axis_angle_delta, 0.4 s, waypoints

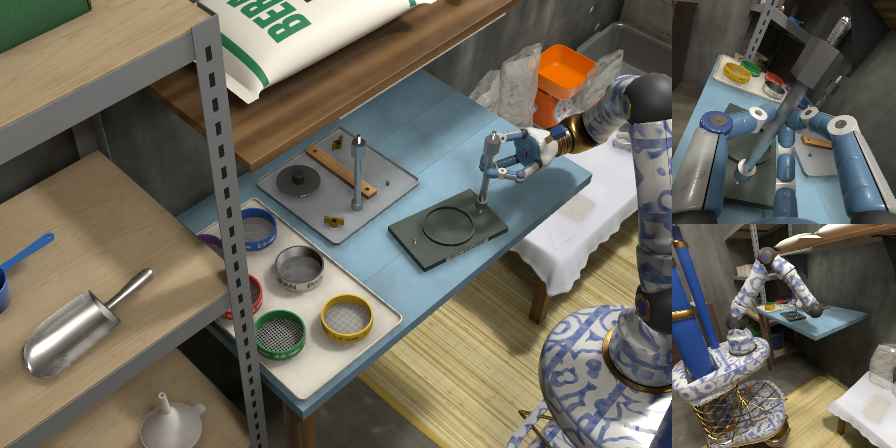R 472 -14 895, 34 94 3, 94 -34 1, 7, tips 0 -17 145, 6 6 141, -5 6 141. Base. Camera -151 1088 2091, 45 -50 -74, -74 -67 0

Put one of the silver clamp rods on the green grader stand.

position: 0.0 -0.2 -0.9; rotation: -0.73 -0.13 -0.67 0.1; gripper: 0.0; thumb: 0.0 2.0 -1.1; index: -1.6 -1.2 -1.3; middle: 1.5 -1.3 -1.3
base: 0.0 0.0 0.0
